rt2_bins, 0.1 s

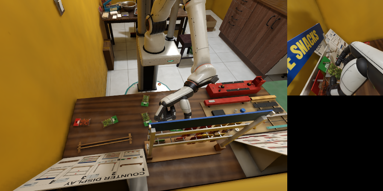R 750 -50 233, 80 -14 -58, -14 -99 4, 25, tips 24 34 155, 24 96 157, 9 64 89, -14 61 79, -31 59 72. Base. Camera 940 -200 743, -60 9 -79, 13 99 1

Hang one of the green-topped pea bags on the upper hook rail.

0 128 128 128 128 128 128 212 128 126 128 128 130 130 128 128 128 128 128 128 128 128 128 128 128 128
